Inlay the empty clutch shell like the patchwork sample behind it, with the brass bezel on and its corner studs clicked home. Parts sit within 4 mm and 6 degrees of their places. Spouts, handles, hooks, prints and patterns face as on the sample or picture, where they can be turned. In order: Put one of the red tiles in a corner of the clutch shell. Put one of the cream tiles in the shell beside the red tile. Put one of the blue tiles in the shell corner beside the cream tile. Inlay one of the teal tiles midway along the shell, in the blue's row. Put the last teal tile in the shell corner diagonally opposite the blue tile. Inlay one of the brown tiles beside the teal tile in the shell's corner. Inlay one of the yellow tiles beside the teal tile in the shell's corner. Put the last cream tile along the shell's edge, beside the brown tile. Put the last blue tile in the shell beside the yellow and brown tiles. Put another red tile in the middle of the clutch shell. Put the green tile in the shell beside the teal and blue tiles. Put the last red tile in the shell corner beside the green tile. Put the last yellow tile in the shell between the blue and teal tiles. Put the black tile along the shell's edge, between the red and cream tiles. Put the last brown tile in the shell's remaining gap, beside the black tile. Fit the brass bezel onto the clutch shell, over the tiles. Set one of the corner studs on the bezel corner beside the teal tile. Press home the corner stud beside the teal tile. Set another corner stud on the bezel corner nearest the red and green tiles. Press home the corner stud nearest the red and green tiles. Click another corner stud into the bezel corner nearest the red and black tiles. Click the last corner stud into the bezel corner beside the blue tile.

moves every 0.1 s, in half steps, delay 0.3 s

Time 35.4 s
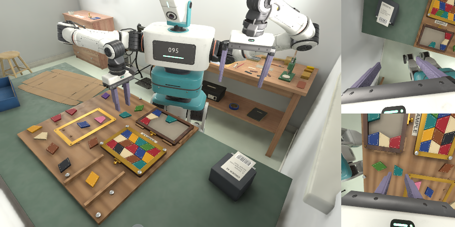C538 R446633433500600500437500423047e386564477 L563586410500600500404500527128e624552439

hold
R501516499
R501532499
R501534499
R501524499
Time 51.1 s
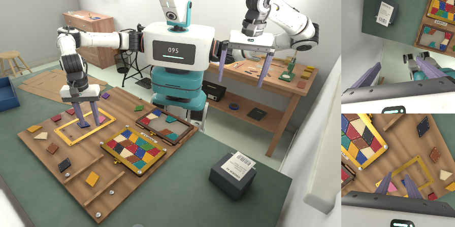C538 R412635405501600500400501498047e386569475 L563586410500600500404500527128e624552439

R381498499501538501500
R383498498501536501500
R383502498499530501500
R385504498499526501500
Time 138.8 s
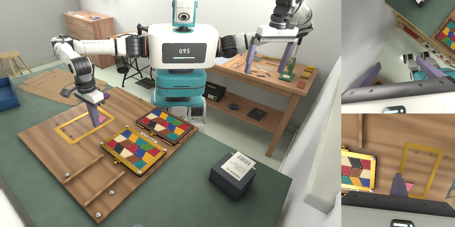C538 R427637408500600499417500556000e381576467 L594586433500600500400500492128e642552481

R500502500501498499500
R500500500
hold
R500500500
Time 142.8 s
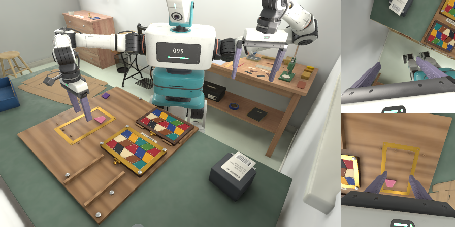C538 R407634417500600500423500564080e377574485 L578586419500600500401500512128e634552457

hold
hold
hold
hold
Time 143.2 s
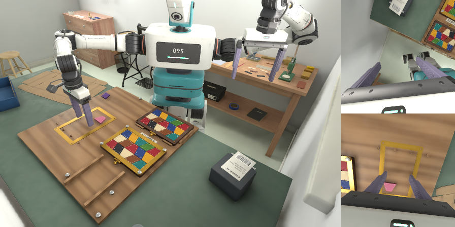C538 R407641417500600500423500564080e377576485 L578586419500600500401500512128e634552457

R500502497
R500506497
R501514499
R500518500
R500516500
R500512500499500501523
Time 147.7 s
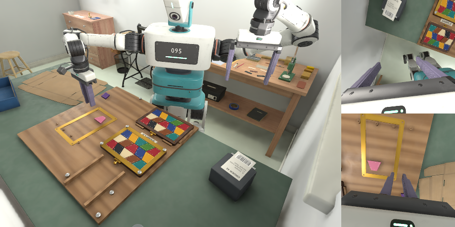C538 R405636443500600500424500565029e374580511 L569586414500600500402500520128e628551446

R514500477500494500500e502482474 L499500499 B500500483
R514500477500494500500e502482474 L497500497 B500500482
R515498476499494499500 B500500481
R519500474499492499500 L497500500500502500500 B500500481
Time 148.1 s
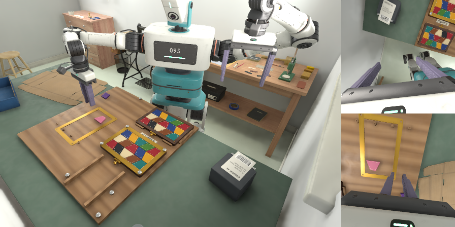C538 R405636444500600500425500566029e374577512 L564586411500600500403500526128e624551441

R518500473500492500500 L497500500 B500500480
R519500471500492500500 L497500497 B500500479
R518500470500492500500 B500500478
R518500470500492500500 L497500500 B500500478
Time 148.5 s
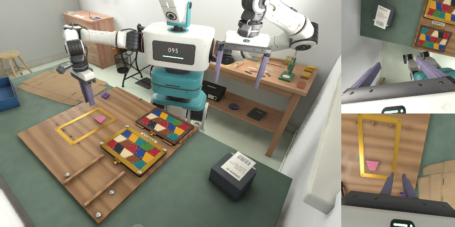C538 R404636444500600500425500566029e374575513 L558586408500600500405500531128e621551435

R521500470500492500500 B500500478
R521500467500492500500 L499500499 B500500477
R522500466500490500500 B500500477
R522500466499490499500 L499500499 B500500476
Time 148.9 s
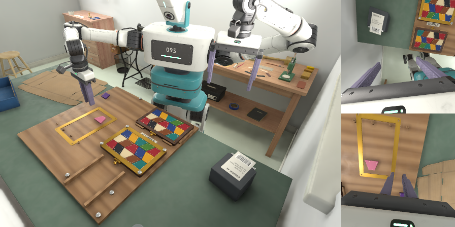C538 R404636445500600500425500566029e376572514 L550586405500600500408500538128e614550427

R523500467499492499500 L497500500500502500500 B500500476
R521500467500492500500 B500500476
R522500466500490500500 B500500475
R523500464499490501500 B500500475
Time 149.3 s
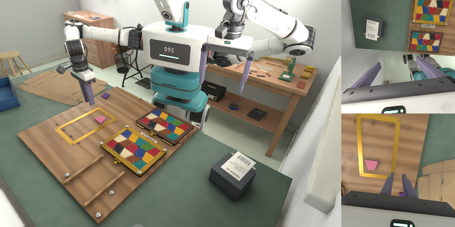C538 R404636445500600500425500566029e377571515 L543586402500600500410500544128e609550421

R523500464499490501500 B500500475
R523500461499490499500 B500500475
R525500463499490499500e511490460 B500500475
R523500464500490500500e512488459 B500500475
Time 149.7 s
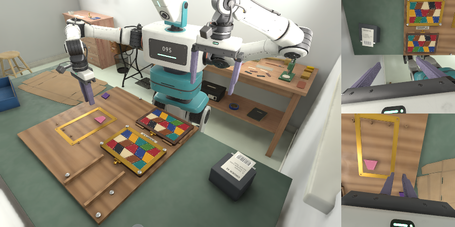C538 R404636446499600500426499567029e379569516 L534586400500600500415500552128e600550412

R522498463500490500500 B500500475
R525500463500490500500 B500500475
R525500463500490500500 B500500476
R523500464500490500500 B500500476
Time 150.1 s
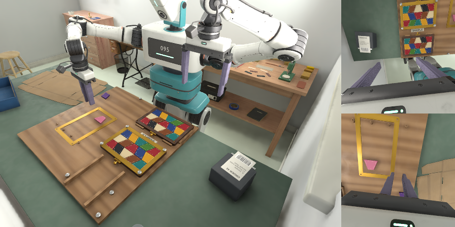C538 R404636446500600500426500567029e382567517 L525586399500600500419500559128e592550406

R523500464499490499500 B500500476
R522500466497492500500 B500500476
R522500466499492501500 B500500477
R522500466500490500500 L503500500 B500500477
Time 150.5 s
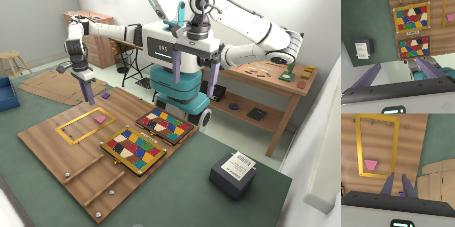C538 R404636446500600501425499567029e384567518 L518586399500600500423500564128e586550402

R522500466500490500500 B500500478
R522500466500490500500 B500500478
R522500466500492500500 L501500501500498500500 B500500479
R519500469500492500500 B500500479
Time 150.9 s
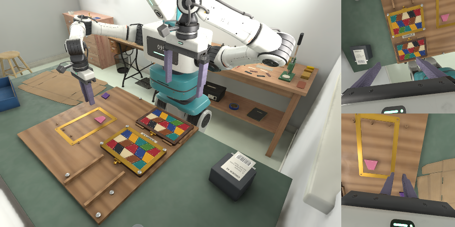C538 R404636446500600500426500567029e387567519 L510586398500600500428500570128e577550396

R519500469500492500500 L503500500 B500500480
R519500469499492499500 B500500481
R519500471499492499500 L504500499 B500500482
R518500473499492501500 B500500483
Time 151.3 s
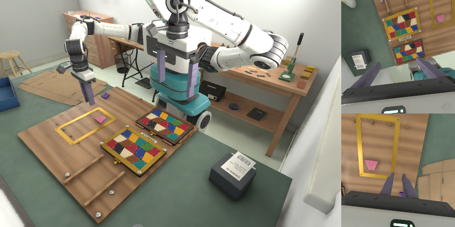C538 R404636445500600500426500567029e390567519 L503586399500600500432500573128e571550393

R518500473499492501500 B500500483
R518500473500492500500 L503500500500498500500 B500500484
R515500476500494500500 B500500485
R515500476500494500500e512492479 L503502500 B500500486
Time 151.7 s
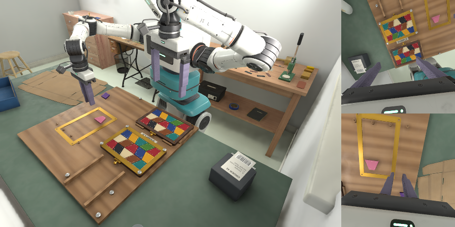C538 R404636445500600500425500566029e393567519 L498586399500600500436500577128e565551390

R514500477500494500500 L503500500 B500500487
R512500479500494500500 L504500499 B500500488
R512500481500494500500 B500500489
R511500483 L503500500500498500500 B500500490
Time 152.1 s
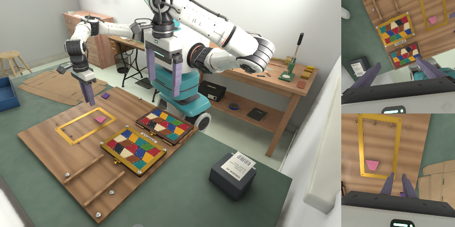C538 R405636444500600500425500566029e396567519 L493586400500600500439500579128e560551387

R511500483500496500500 L503500500 B500500491
R511500486500496500500 L504500499 B500500492
R510500487500496500500 L504500499 B500500493
R508500489 L503500500 B500500494
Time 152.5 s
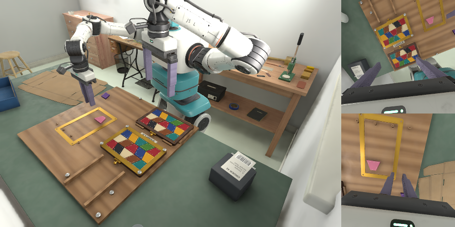C538 R405636444500600500424500566029e398567518 L490586401500600500441500581128e556551385

R505500489499498499500 L503500500500498500500 B500500495
R506500491499498499500 L506500500 B500500497
R504500493499498501500 L506500500 B500500498
R506500494 L504500499
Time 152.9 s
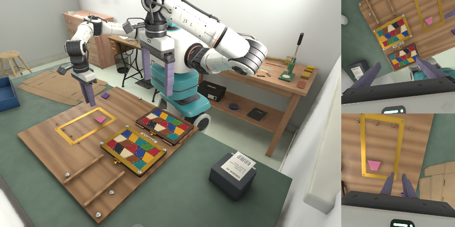C538 R405636443500600501424500565029e400567517 L489586401500600500443500582128e554552385

R504500496500498500500 L504500499
L503500500500498500500
R500500497 L503500500
hold
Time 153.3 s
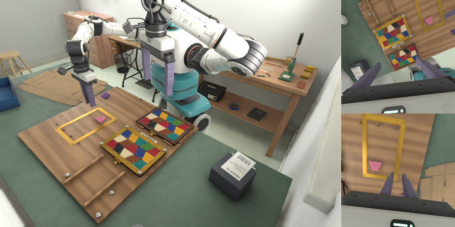C538 R406636442500600500424500565029e400567517 L489586401500600500443500582128e554552384

hold
L497502500500500500460
L480510498500500500460
L459522496500498500460
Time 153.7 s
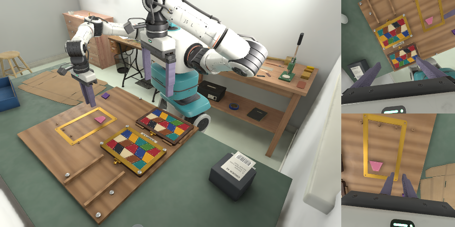C538 R406636441500600500423500564029e400567516 L489586401500600500442500581128e555552384

L429538493500496500500
L406550490500494500460
L395556488499490501460
L391558489499490501460e418490501
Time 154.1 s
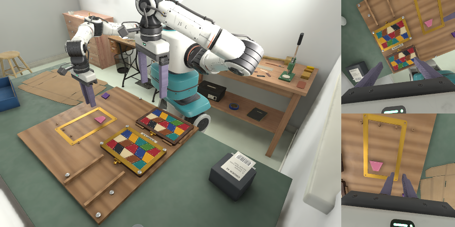C538 R406636442500600500423500564029e400567516 L483590400500600500441500581103e551552384

L391560489500490503476e414494506
L389560488500488503500e408504509
L389560488499488501500e405512512
L389560488499490501500e401516519
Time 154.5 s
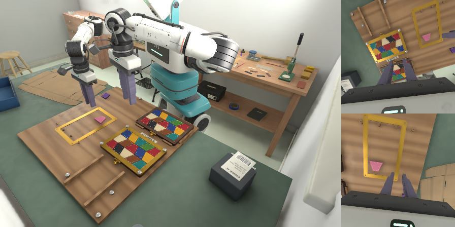C538 R406636442500600500423500564029e400567516 L458604398501600500435500576029e530549384

R503506500 L391560489499490504500
R504514499 L392564488499488504500
R506518497 L398572488500490503500
R506518497500502500500 L406576490499492501500
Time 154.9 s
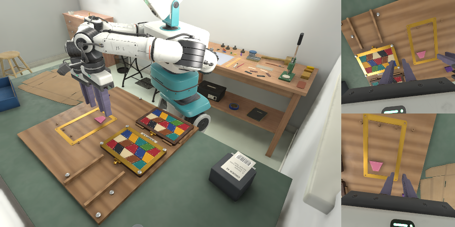C538 R406636442500600500423500564029e400567516 L437615397502600500430501571029e513551387

R506516497 L425576491497494503500
R506512500 L448570494497496503500e454538525
R503506500 L472552495500496503500e475522515
L489534497500498503500e492512503
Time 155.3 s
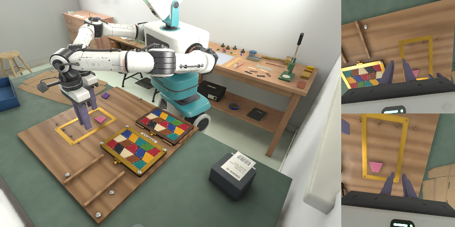C538 R407640441500600500424500565029e400569516 L416631395501600500425501566029e493561394

R500500500 L497516500e500506497
Le504504496
L500500500
hold
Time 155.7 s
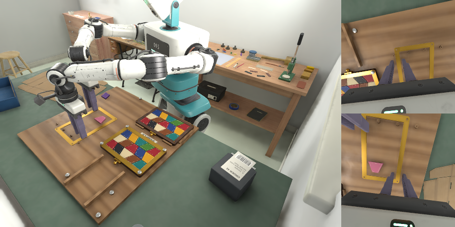C538 R408641441500600500424500565029e400569516 L411641394500600500424500565029e486567398

hold
hold
R499508499 L501506501
R497516497 L500514503
R499518499 L501518501
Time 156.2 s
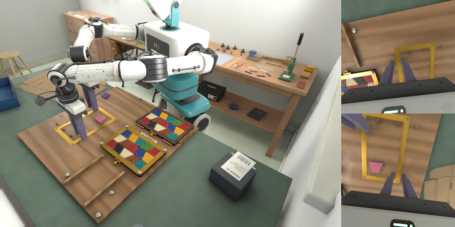C538 R408641441500600500424500565029e400569516 L411641394500600500424500565029e486568398

R500514500 L500514500
R500510500 L500512500
R500508500 L500510500
hold
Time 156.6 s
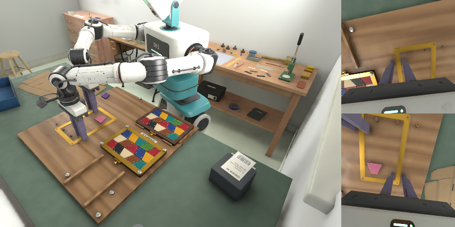C538 R407644441500600500424500565029e400571515 L411644395500600500424500565029e486569397

L500504500
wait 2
L500502500
R500502500501500499471 L500500500500500500471
hold
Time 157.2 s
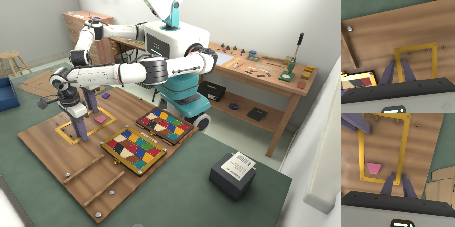C538 R408645441500600500424500565029e400571515 L411645395500600500424500565029e486570397

hold
hold
hold
hold
hold
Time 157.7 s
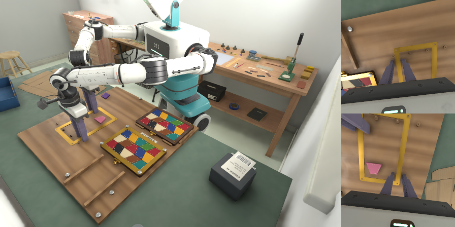C538 R408645441500600500424500565016e400571515 L411645395500600500424500565017e486570397

hold
R500498500 L500498500
R500496500 L500494500
R499492501 L499490501
R499488501 L499486501
R500484500 L499484501
R500484500 L500484500
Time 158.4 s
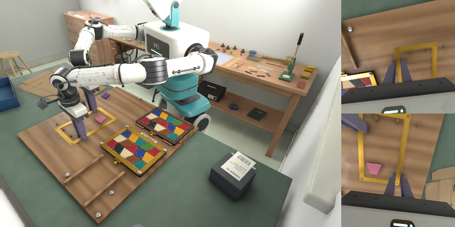C538 R407645441501600500424500565016e400571515 L411645395500600500424500565016e486569397

R500486500 L500486500
R500490500 L500490500
L500494500
R500498500
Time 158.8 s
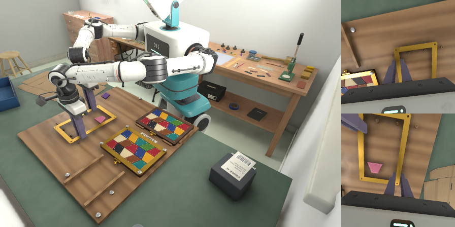C538 R407642441500600500424500565016e400570515 L411642395500600500424500565016e486568398

hold
hold
R501498501500498500500 L501498501
R503496503500496500500 L506496503500498500500
R503494506500494500500 L511492505500494500500
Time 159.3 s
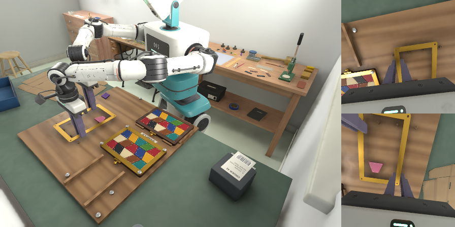C538 R407640441501600500424500565016e401569515 L411640395500600500424500565016e486568398

R504490507500490500500 L517490508500492500500
R506488508501488501500 L523488511500488500500
R507488510501484501500 L529488514500486500500e527476487
R509488511500482500500 L533488518500484500500
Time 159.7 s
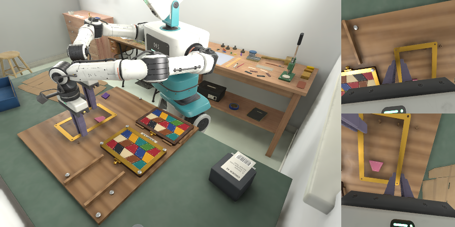C538 R408639442500600500421500562016e400569516 L413639396500600500421500562016e488566396

R509488514500480500500 L537488522501482499500
R510490513500478500500 L541492523503480500500
R513494513500476500500 L546494525503478500500
R513496513500474500500 L550496529501476499500
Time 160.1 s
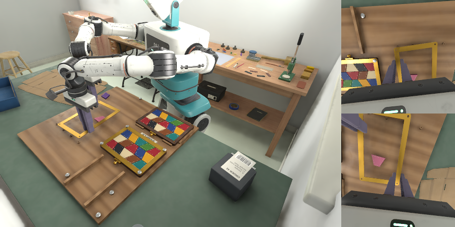C538 R409637444500600500414500552016e399567518 L420637400500600499414500551016e495561393

R513498515499474499500 L550496532500476500500
R514500514499472499500 L551498533500474500500e538480489
R516500512500472500500 L553500534501474499500e537480491
R517500511501472499500 L554500536503472500500e537484491
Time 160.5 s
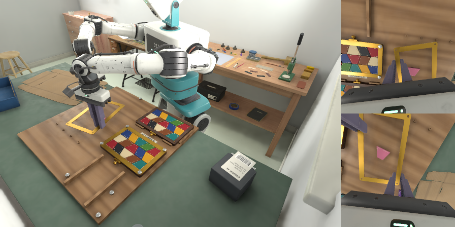C538 R412636447500600500407500537016e399567520 L430636404500600499407500537016e502559389

R517500511501470499500 L554500539503472500500
R519500510500470500500 L553498540501472499500
R519500510500472500500 L550498540501474499500
R519500507500472500500 L549498539501474499500
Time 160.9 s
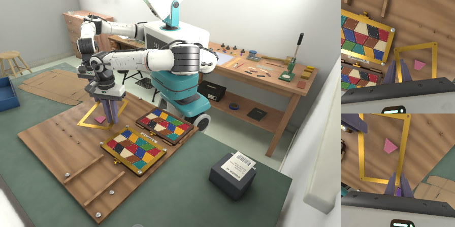C538 R415636450500600500401500514016e398567523 L443636413499600500401499514016e512554386

R518500504500472500500 L546500536501474499500
R518498504500474500500 L543500536501476499500e520484502
R518498504500476500500 L539498535501478499500
R518498504500478500500 L535498533500480500500
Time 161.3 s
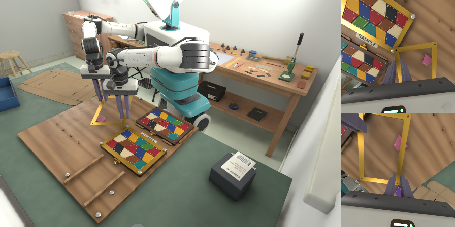C538 R419636451500600500400500494016e397568523 L454636421500600499400500493016e518552385

R517500503500480500500 L532500531500482500500
R516500501500482500500 L527500526501484501500
R513500501499486499500 L523498522503486500500
R511500503499488499500 L517498517501490499500
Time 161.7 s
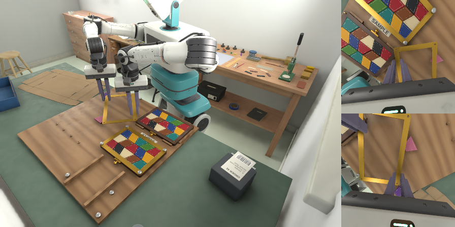C538 R423636452500600501402500479016e398568522 L462636427500600499402500479016e521549386

R510500501500490500500 L513500515500492500500
R506500500500492500500 L509500511500494500500
R504498499 L506498506
hold
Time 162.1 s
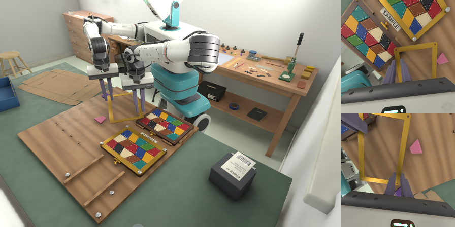C538 R425636452500600500405500468016e398568522 L467636432500600500405500468016e523548386

L499500501500500500500
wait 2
B500500501
B500500507
B500500520
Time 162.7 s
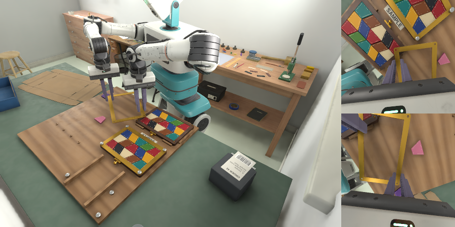C538 R426636452500600500406500467016e398568522 L468636432500600500406500467016e523548386

B500500534
R503500497500498500500 L501500499 B500500547
B500500557
B500500566
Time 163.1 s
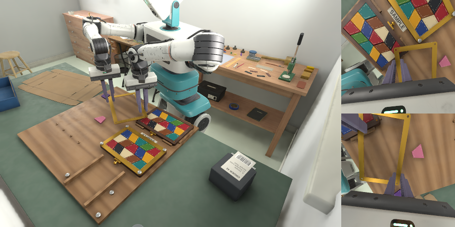C538 R428636449500600500407500463016e398568519 L471636431500600500407500463016e526548387

R503498500 B500500571
B500500573
L500498500 B500500573
L500498500500500500500 B500500570
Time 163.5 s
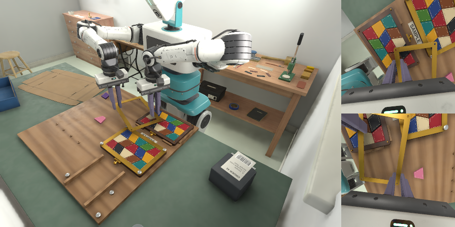C538 R443636433500600500417500444016e399568493 L488636424500600500417500444016e553548393

B500500563
B500500554
L497500500 B500500543
B500500530
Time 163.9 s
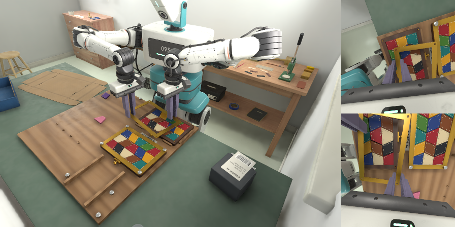C538 R461636419499600501431500428016e405568469 L507636420500600500431500428016e577548404

R499500501 L496500499 B500500516
L496498499500502500500
R499500501
hold
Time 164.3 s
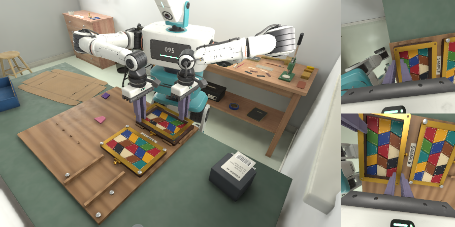C538 R470636415499600500438500421016e409568459 L516636420500600500438500421016e587548410

hold
hold
R501504501500500500500 L501504501
R503510503 L501510501
R501514501 L501514501
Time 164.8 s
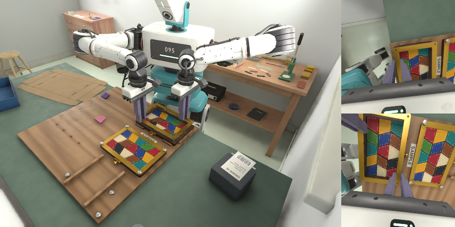C538 R469636415500600500438500422016e409568459 L515636420501600500438500422016e587548410

R500514500 L500514500
R500510500 L500510500
hold
hold
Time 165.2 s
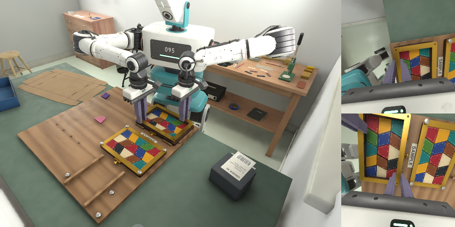C538 R470638415499600500438500422016e409569459 L516638420500600500438500422016e587548410

L500500500
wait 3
R500500500 L501500501
R503502500
L503502500
R500504500 L501504501500500500500
R500504500 L500504500
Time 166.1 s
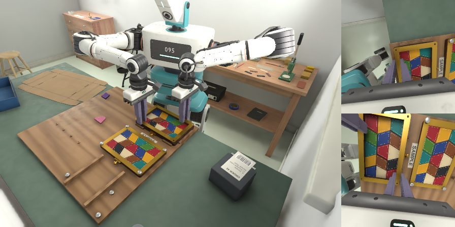C538 R470639415499600500438500422016e409570458 L516639420500600500438500422016e587549409

R500506500 L500504500
R500506500 L500506500
R500506500 L500506500
L500504500
